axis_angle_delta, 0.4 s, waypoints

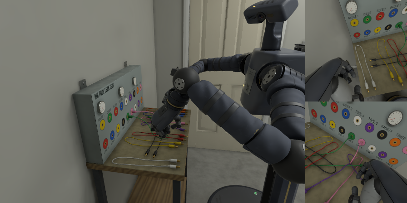R 497 -77 948, -3 23 -97, 99 10 0, 10, tips 18 29 106, 18 65 108, 6 43 74, -10 40 66, -22 39 59. L 451 361 1040, -22 -39 -89, -94 -17 31, 11, tips 17 -28 106, 18 -65 108, 7 -43 75, -10 -40 66, -22 -39 60. Base. Camera 369 932 1369, 22 -91 -35, -98 -22 -5

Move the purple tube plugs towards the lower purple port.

right position: -2.7 6.1 0.3; rotation: 0.20 0.08 0.98 32.7; gripper: 1.1; thumb: 0.0 0.0 0.0; index: 0.0 0.0 0.0; middle: 0.0 0.0 -0.1; ring: 0.0 0.0 0.0; little: 0.0 0.0 0.0
left position: 0.0 0.0 0.0; gripper: 1.1; thumb: 0.0 0.1 0.0; index: 0.0 -0.1 0.0; ring: 0.0 0.0 0.1; little: 0.0 0.0 0.0
